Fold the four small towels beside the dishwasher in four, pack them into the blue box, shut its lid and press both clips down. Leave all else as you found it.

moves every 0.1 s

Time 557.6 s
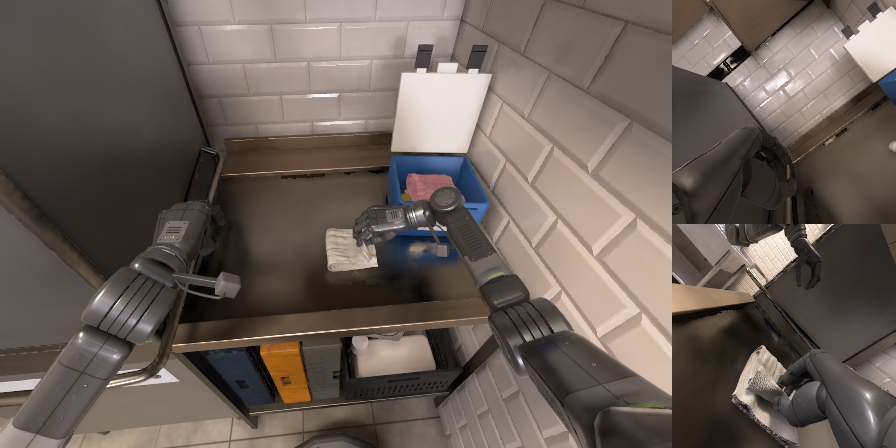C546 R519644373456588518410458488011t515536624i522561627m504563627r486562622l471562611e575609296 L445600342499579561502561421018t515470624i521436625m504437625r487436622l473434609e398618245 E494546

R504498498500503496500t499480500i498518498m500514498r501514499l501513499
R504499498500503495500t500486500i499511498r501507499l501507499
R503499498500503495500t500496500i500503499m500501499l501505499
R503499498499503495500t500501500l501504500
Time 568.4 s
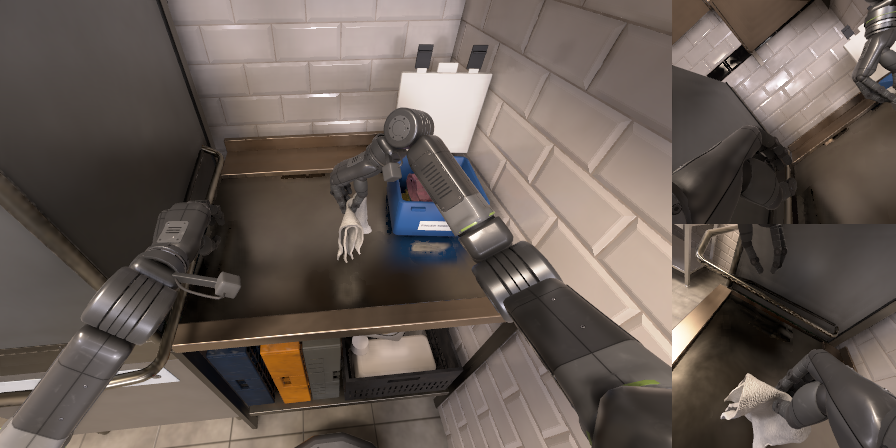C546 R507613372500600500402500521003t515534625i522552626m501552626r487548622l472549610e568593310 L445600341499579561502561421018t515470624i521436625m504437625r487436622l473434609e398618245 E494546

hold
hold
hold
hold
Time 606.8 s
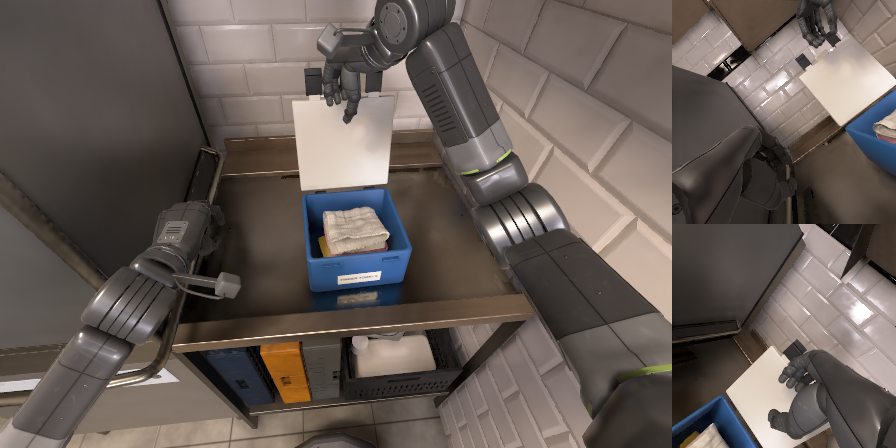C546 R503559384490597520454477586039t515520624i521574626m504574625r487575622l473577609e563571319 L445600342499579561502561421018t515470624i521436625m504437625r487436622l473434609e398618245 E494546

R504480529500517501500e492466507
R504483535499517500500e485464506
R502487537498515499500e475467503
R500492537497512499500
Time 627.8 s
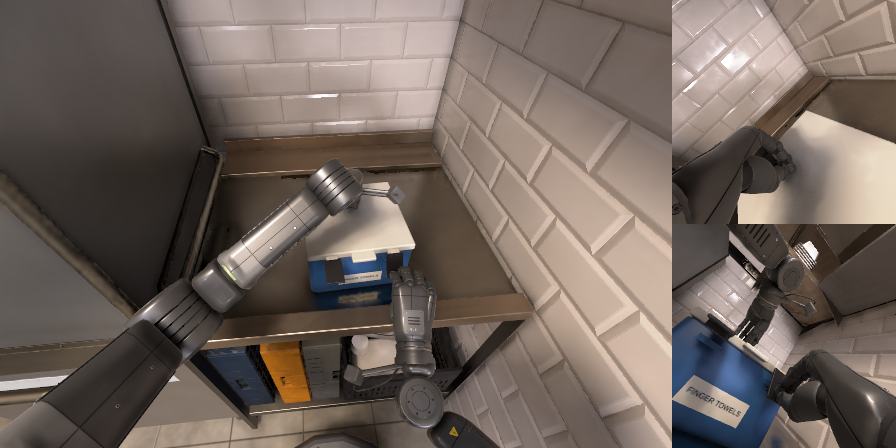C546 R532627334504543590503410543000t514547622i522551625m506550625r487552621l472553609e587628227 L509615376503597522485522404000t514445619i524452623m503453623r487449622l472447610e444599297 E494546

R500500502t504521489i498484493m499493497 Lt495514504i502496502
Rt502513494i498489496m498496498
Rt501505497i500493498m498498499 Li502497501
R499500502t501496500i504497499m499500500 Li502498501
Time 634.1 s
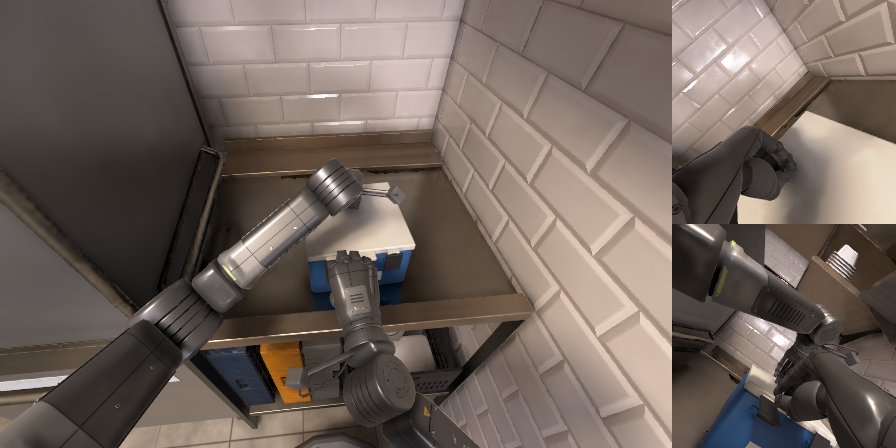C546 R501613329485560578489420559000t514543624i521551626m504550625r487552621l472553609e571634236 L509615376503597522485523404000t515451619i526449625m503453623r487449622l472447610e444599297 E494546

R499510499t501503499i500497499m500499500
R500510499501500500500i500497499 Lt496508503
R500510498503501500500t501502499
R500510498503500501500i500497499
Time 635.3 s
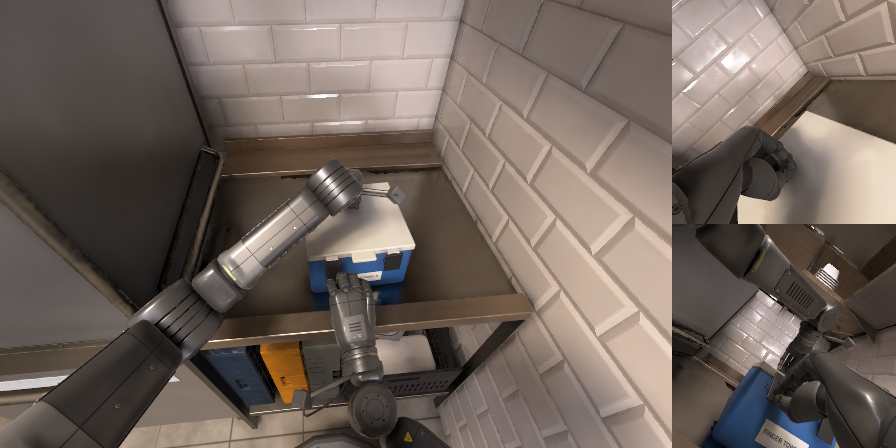C546 R500627329483545588492411544000t514542624i522551626m504550625r487552621l472553609e575632231 L509615376503597522485523404000t515451619i526449625m503453623r487449622l472447610e444599297 E494546

R499509507505500501500
R499508509505500501500t501508497i499494498m500498499
R499508509506500501500t503522491i498487494m500495497
R498506509506500501500t505533482i497481490m501491495
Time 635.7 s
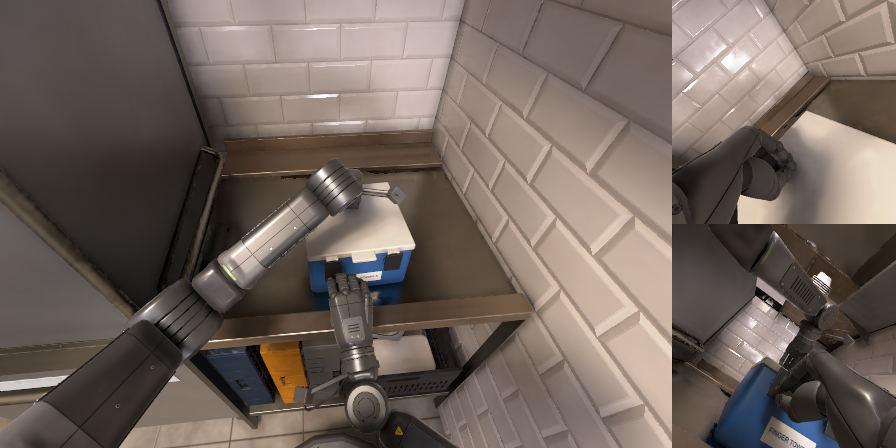C546 R500630333482537591493407536000t514544623i521550625m504549625r487552621l472553609e576633236 L509615376503597522485523404000t515451619i526449625m503453623r487449622l472447610e444599297 E494546

R498504510505500501500i498481490
R498503511503500500500
R499503510501500500500i497482491
R499502509t505525486i498484493m500492496
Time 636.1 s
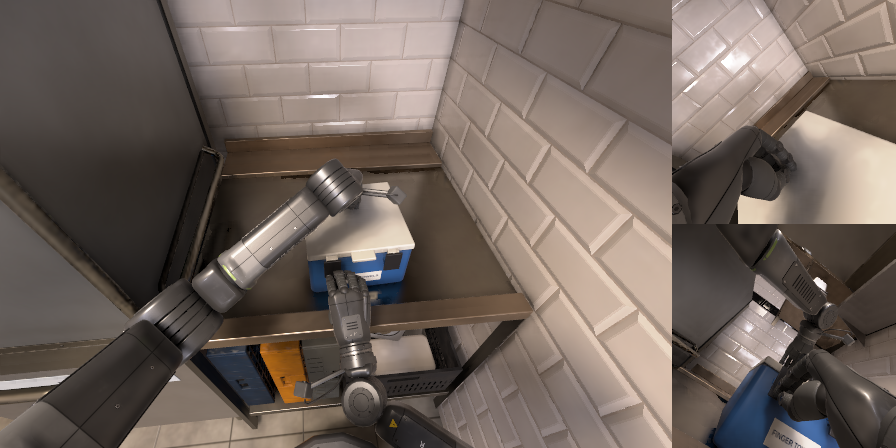C546 R499631335482532593494405531000t513547622i521549625m505550625r487552621l472553609e576633241 L509615376503597522485523404000t514452620i526449625m503451624r487449622l472447610e444599297 E494546

Rt504517491i499489495m499495497 Lm499497503
R499502509t502509495i500494498m499497499 Lm499498503
Rt501500499i501500500m499500500
Rt500497500i500503501m499502501 Li500501499
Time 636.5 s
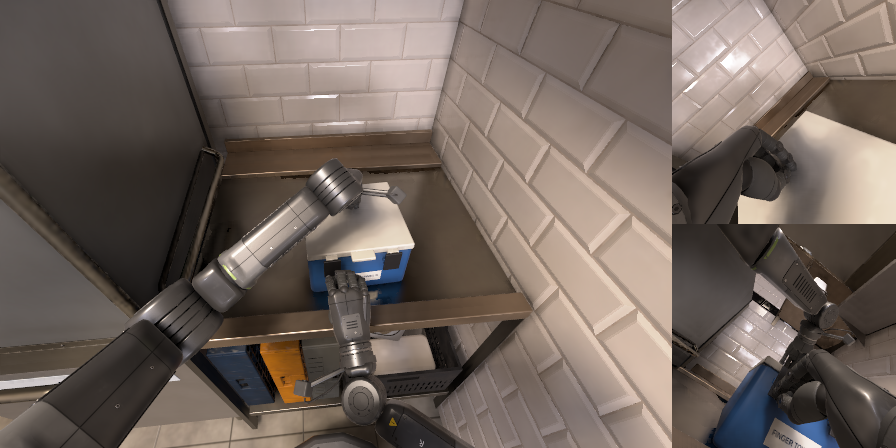C546 R499631336482532593494405532000t513543622i522547624m503549625r487552621l472553609e575633242 L509615377503597522485523404000t514453620i526449625m502452624r487449622l472447610e444599298 E494546

Ri500504501
R499501510t500500499 Li499501499
Ri501504502
R500501511t500500499
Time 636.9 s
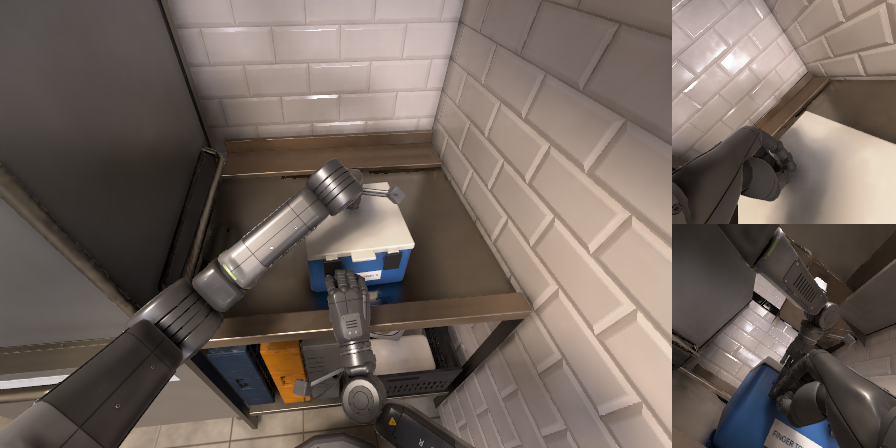C546 R499630336482532593494405532000t512541622i522546624m503548624r487552621l472553609e575633242 L509615377503597523484523404000t514453620i525450624m502452624r487449622l472447610e444599298 E494546

R499500512
hold
R500501512i502507502
R500501511
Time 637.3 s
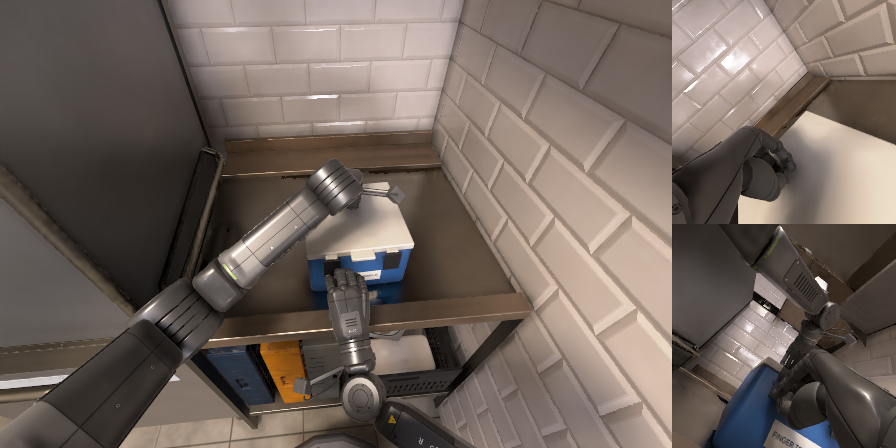C546 R499630337481532593494405532000t512539622i522545624m503547623r487552621l472553609e575633243 L509615377503597523484523404000t514453620i525450624m502451624r487449622l472447610e444599298 E494546

hold
Rt500501500i502507503
hold
R501501509
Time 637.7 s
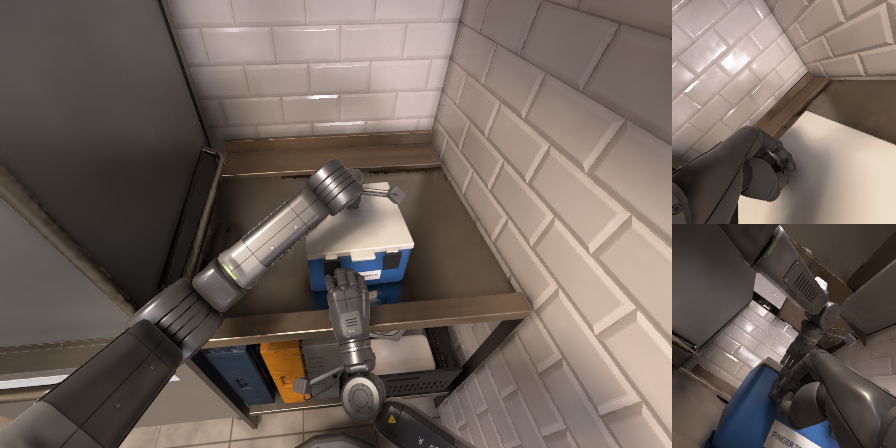C546 R499630337482532593494405532000t512539622i522545624m503547623r487552621l472553609e575633243 L509615377503597523484523404000t513454620i525450624m502451624r487449622l472447610e444599298 E494546

R502500504
R504498498499501499500 Li499501500
R505496492t500501499
R505496488499500500500
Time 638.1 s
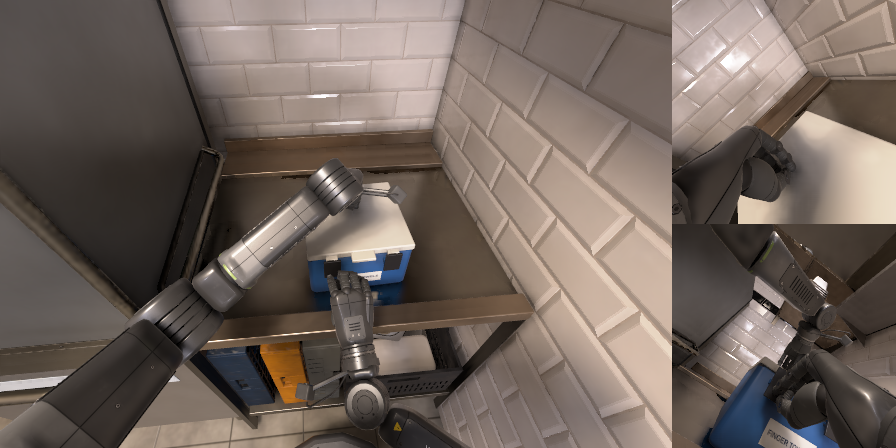C546 R501629333482533593494406533000t512540622i524552626m503551625r487552621l472553609e577632239 L510615376503597522484522404000t514454621i524450624m503453624r487449622l472447610e444599297 E494546

R503498491499500500500t502513495i499494497m501497498
R500499497t504525488i498486493m501493496
Rt505530485i497483491m502491495 Li500501499
Rt503518492i497491496m501493497
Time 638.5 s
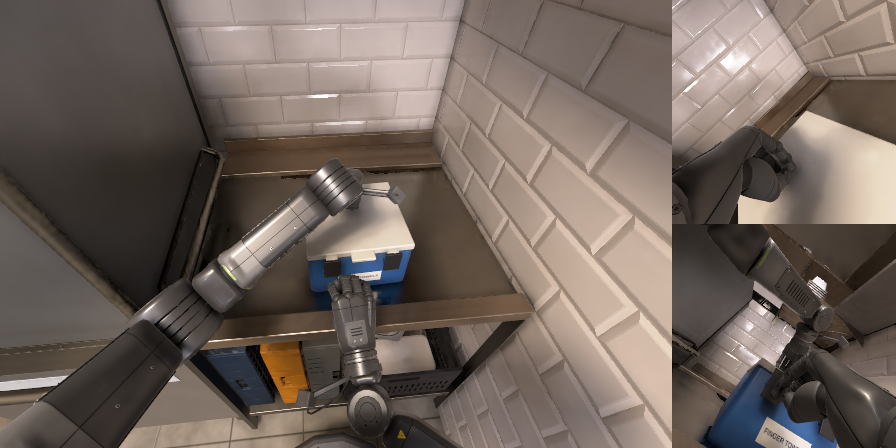C546 R501629331482534592494406533000t514556615i522544622m503548624r487552621l472553609e578632237 L509615376503597522484523404000t513454620i524450624m503452624r487449622l472447610e444599297 E494546

R500500501t501505498i498498499m501496498 L498511500t497506501i500502499m498496503
R501499501t501495502i502503500m500501499r500504501l500504501 L498504499t497514503i501495501m498489504r499492501l498493501
R503497501t498478507i499516503m500512502r500512501l499510501 L498494498499500500500t497529504i501479503m498473505r498481502l498479502
R504496500499501500500t498467508i501525504m500518502r500516501l500516500 L495483496t498536502i499468501m498466503r499471500l499475501
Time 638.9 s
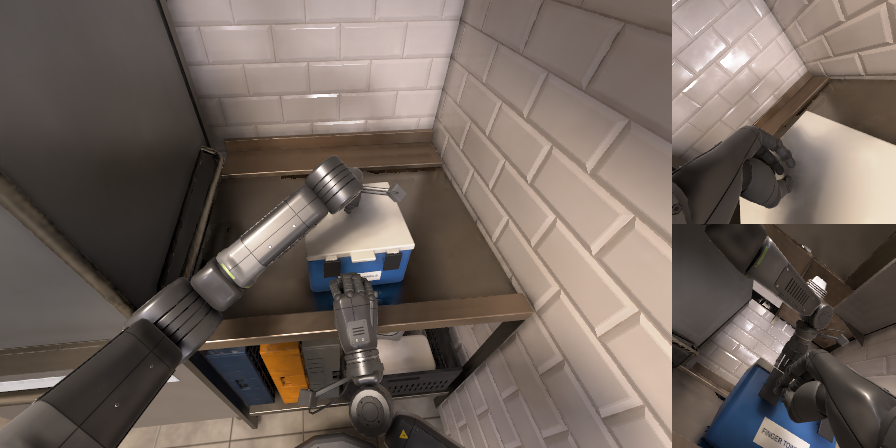C546 R502628331483534592494406534000t514554616i523549623m503553624r487559622l472559610e578632236 L509613375503598521484521404020t511472624i526439626m500435628r486437623l470434612e444598296 E494546

R505495499t498466508i502521503m500518502r501512500l500512500 L493474493502500499500t500532500i498472500m501474500l502476499
R505495498t499475505i501516501m501512500r501507499l501508500 L490473487505498499500t502516499i498483499m501485498r502488498l502485498
R505494498t500492501i499505499m501505500l501504500 L486477481508496499500t502504500i498493500m502494499r502492499l502491498
R506494498499501499500t501499501i498502500 L484481477510496499500i498498500m502498499
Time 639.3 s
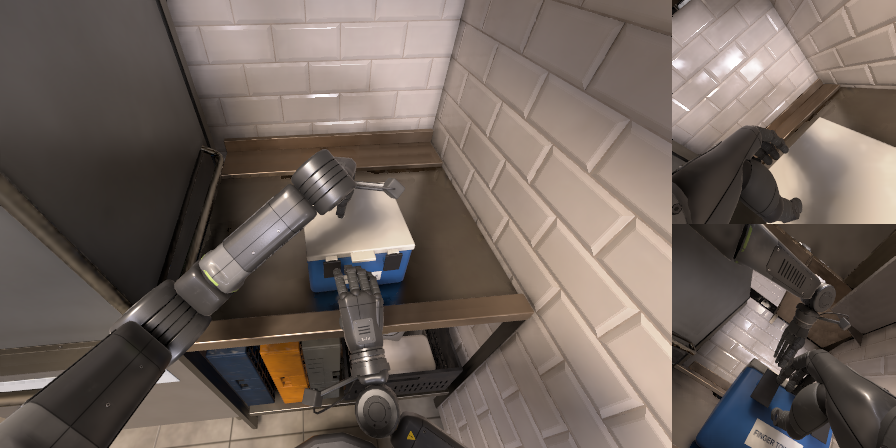C546 R505626330483535592494406535031t512523624i524570625m504568625r488568621l473570609e580631235 L504602369503595530488531405063t512494624i523416625m502415627r488417622l473414610e440599296 E494546

R506495499i498500500 L482484476510496499500t501498501e479509492
R505495499499501500500t501501500i498499500 L481485475509495499500m501500499r500499500
R505495499t501501500 L479485475509495499500t501499500
R505494499t501501500 L479488476509495500500t501499500
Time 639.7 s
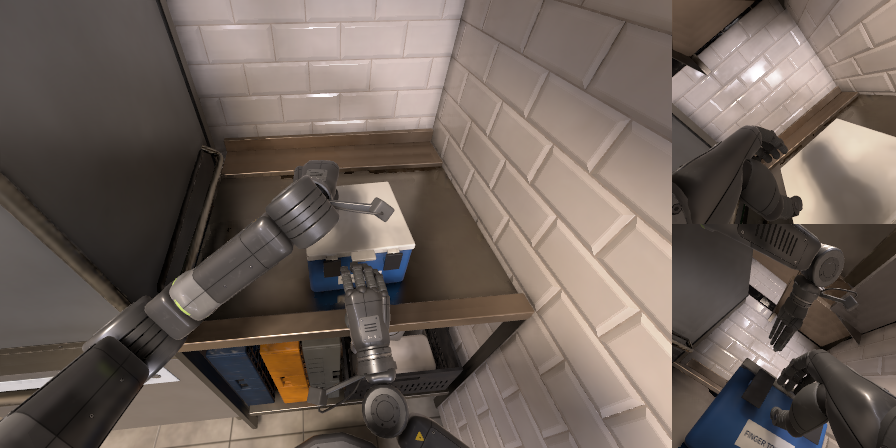C546 R507624330485537592494407536030t513524624i522570626m504569626r488569621l473571609e582631233 L496595358502590544495544411062t513492624i522416625m503415626r488415622l473413609e431603291 E494546

R505495499t501501500 L478492478508495500500t501499500
R506495499499501500500t501501500i499499500 L475495478508495500500t502499500i499500500m501501499
R505495500t501501500 L474498479508495500500
R505495501 L473500480507495501500t501499500
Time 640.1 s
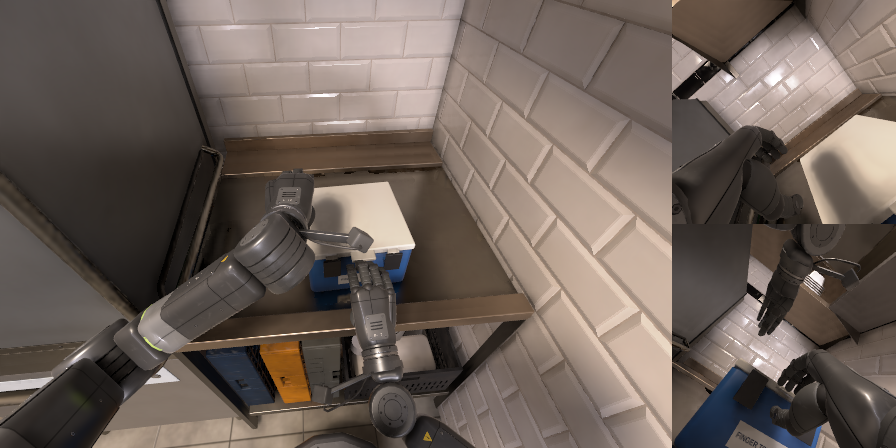C546 R510622330485537592495407537029t514525624i521569626m504569626r488569621l473571609e583630232 L485593349498583555502555417060t515491624i521416625m504416625r488415622l473413609e422608285 E494546

R505495502 L473500481507495501500e476505482
R506496503 L472501481508495500500e474504480
R506496504499500500500 L472502483507495500500e474505479
R505496503 L471503485505497501500e472502477
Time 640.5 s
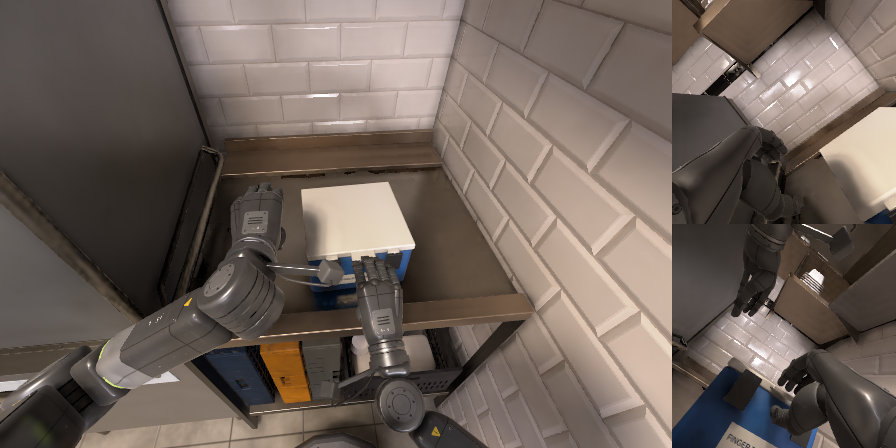C546 R513620331485538591495408538029t515525624i521569626m504569626r488569621l473571609e585629232 L472594341494577564507564424060t515491624i521416625m504416625r488415622l473413609e411610276 E494546

R505495503 L470502488504499501500e469498476
R506496504 L468503490503499500500e466495473
R505496504 L469504491502500500500e466492473
R504496503499500500500 L476503494
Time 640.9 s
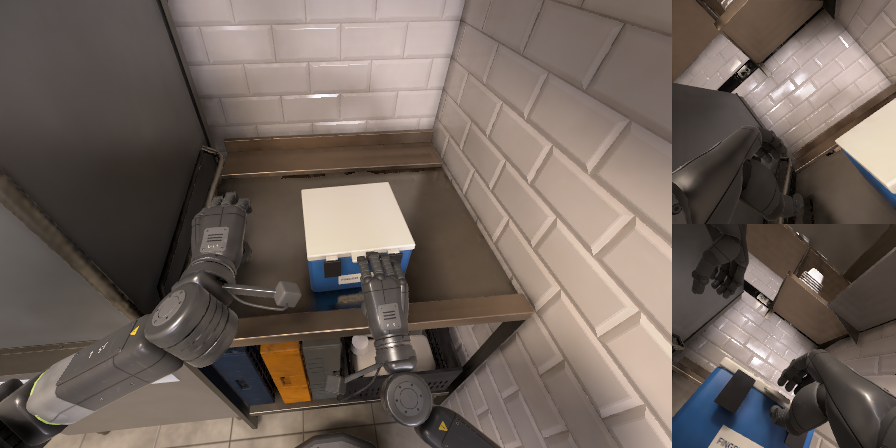C546 R515619333485538591494408538029t515525624i521569626m504569626r488569621l473571609e587629233 L459595337493574567507568427060t515491624i521416625m504416625r488415622l473413609e397608264 E494546

R503498502 L484502496501500500500
L493500499
hold
R501500501
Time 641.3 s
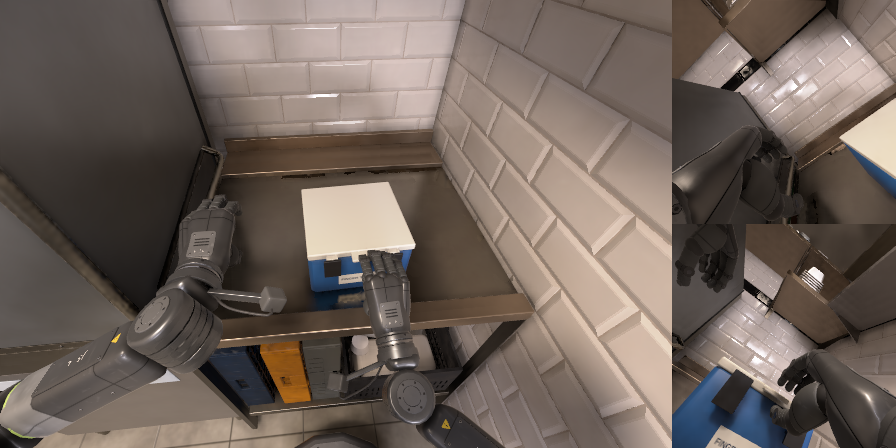C546 R515618333485539591494408539029t515525624i521569626m504569626r488569621l473571609e587629233 L456596336493573568508568427060t515491624i521416625m504416625r488415622l473413609e392607260 E494546

hold
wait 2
R500499500
L501499501
R501500500
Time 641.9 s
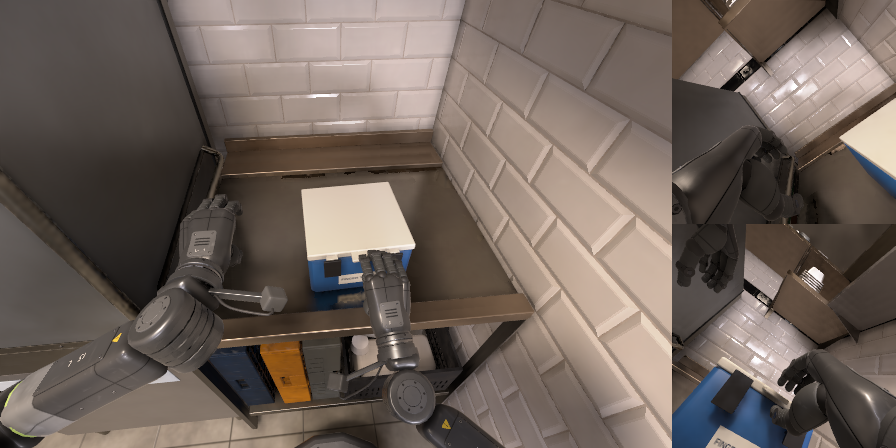C546 R516618333485539591494408539029t515525624i521569626m504569626r488569621l473571609e587629233 L456595336493573568508568427060t515491624i521416625m504416625r488415622l473413609e392607260 E494546

R501500500
hold
hold
R499500505
R499500510
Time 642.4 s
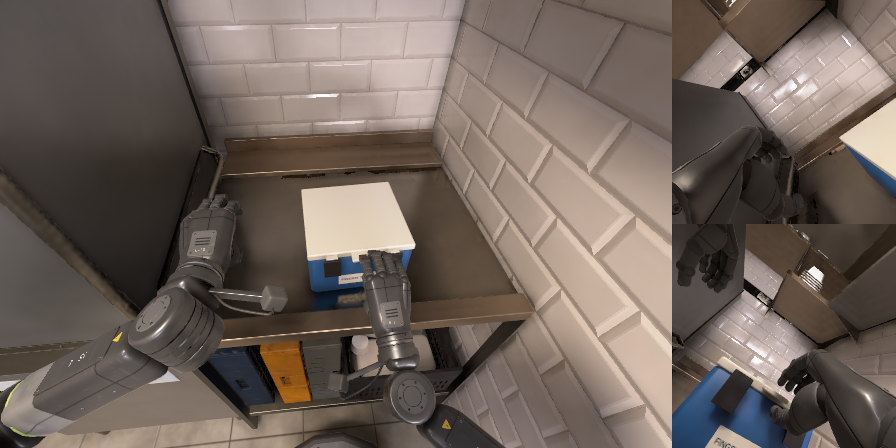C546 R515618334485539591494408539029t515525624i521569626m504569626r488569621l473571609e587629233 L456595337493573568508568427060t515491624i521416625m504416625r488415622l473413609e392607261 E494546

R498499515
R498499516 L501500501
R498499514
R499498511
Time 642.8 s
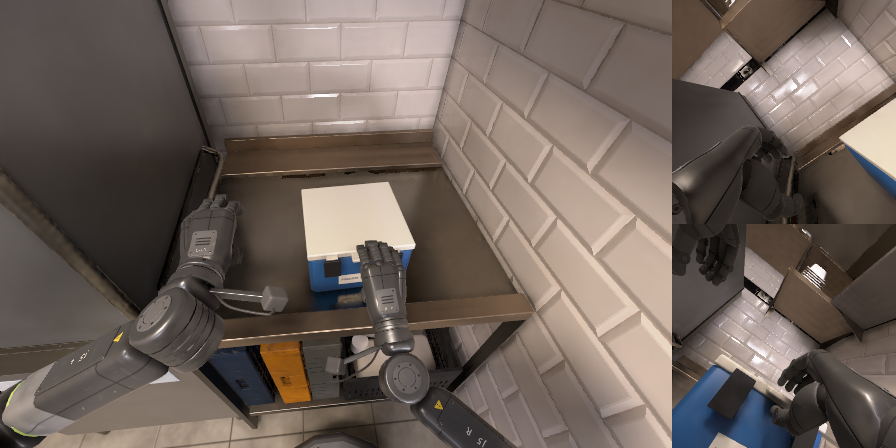C546 R515618340485539591494408539029t515525624i521569626m504569626r488569621l473571609e584630237 L457595336493573568508568427060t515491624i521416625m504416625r488415622l473413609e393607260 E494546

R499497507
R500496503
R500494501
R500493500
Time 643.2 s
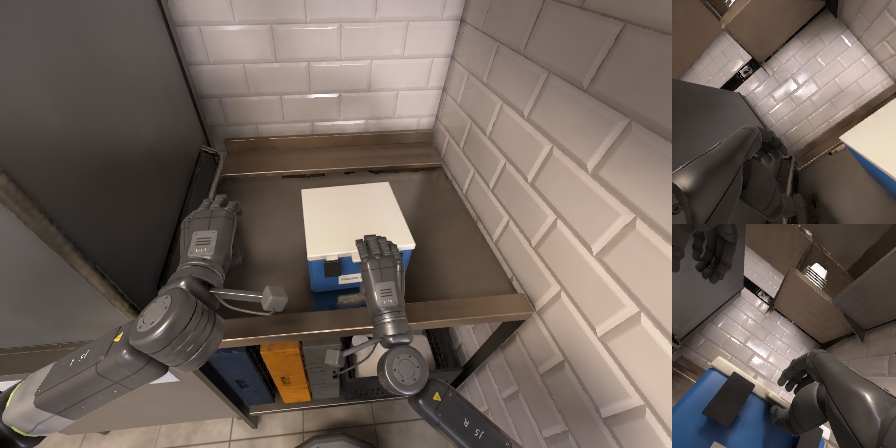C546 R514617342486539591494408539029t515525624i521569626m504569626r488569621l473571609e583630239 L457595337493573568508568427060t515491624i521416625m504416625r488415622l473413609e393607261 E494546

R500494500
R501494500
hold
R500498500
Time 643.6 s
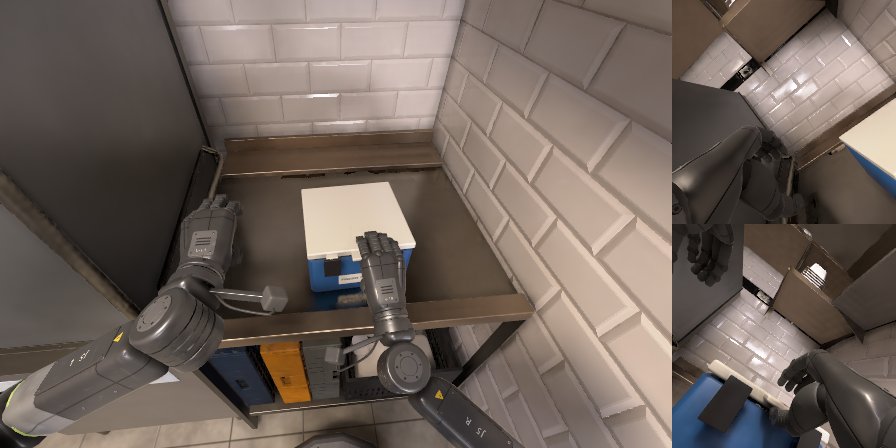C546 R514615342485539591494408539031t515523625i521569626m504569626r488569621l473571609e583631239 L457596336493573568508568427060t515491624i521416625m504416625r488415622l473413609e393607260 E494546

Rt500503500
hold
Rt501504499
R500498500t501505499
R500496500
R500494500t501505499
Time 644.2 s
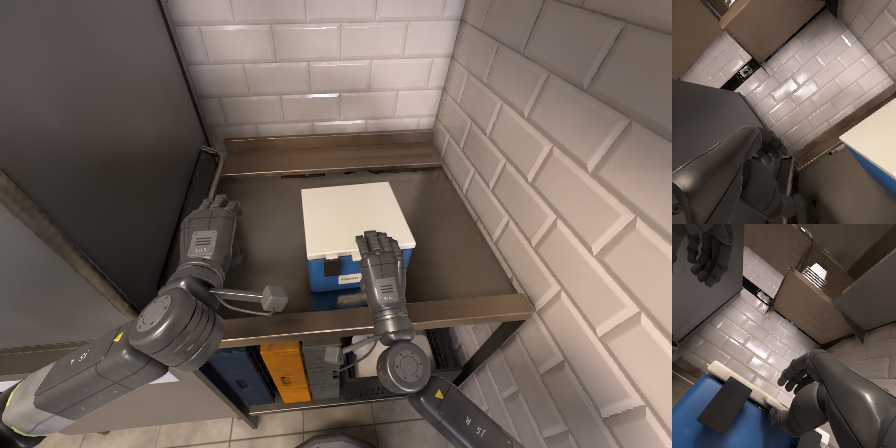C546 R514614342486539591494408539032t515522625i521569626m504569626r488569621l473571609e583631239 L457596336493573568508568427060t515491624i521416625m504416625r488415622l473413609e393607260 E494546

R501494500t501507499
R501495500
R500496499t500509499
Rt500510498
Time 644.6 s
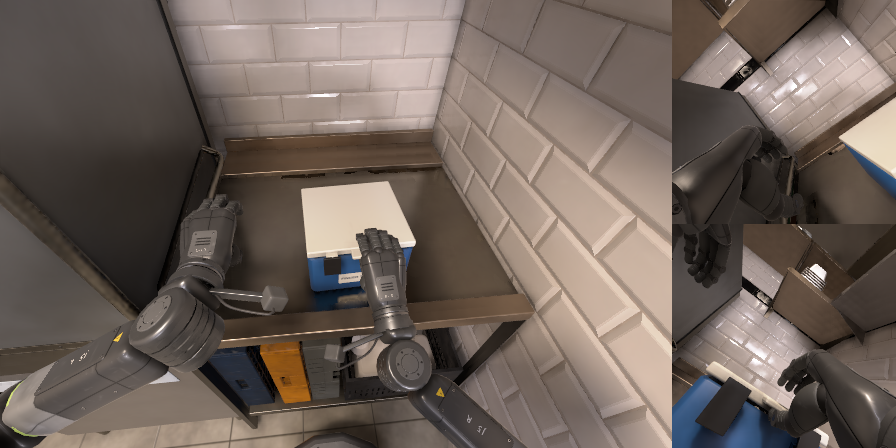C546 R514613342486539591494408539032t515521625i521569626m504569626r488569621l473571609e583631239 L457596336493573568508568427060t515491624i521416625m504416625r488415622l473413609e393607260 E494546

Rt500511498
Rt500511498
Rt500511498
Rt500512498
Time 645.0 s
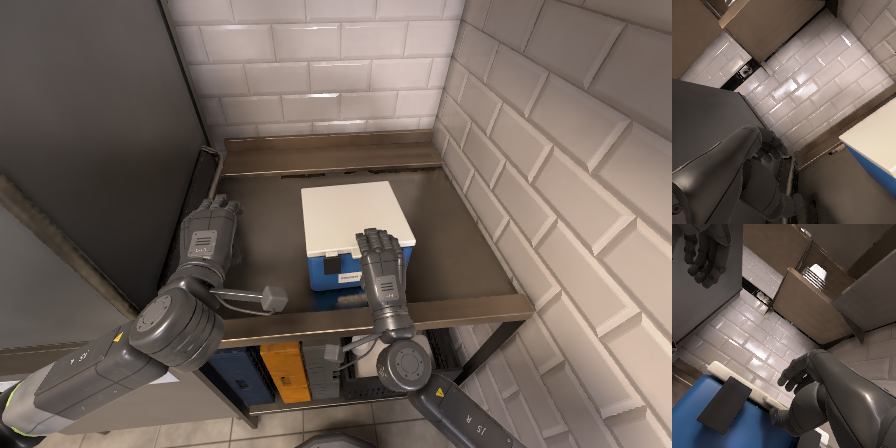C546 R514613342485539591494408539031t515523625i521569626m504569626r488569621l473571609e583631239 L457596336493573568508568427060t515491624i521416625m504416625r488415622l473413609e393607260 E494546

Rt501512497
hold
hold
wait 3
R501499498
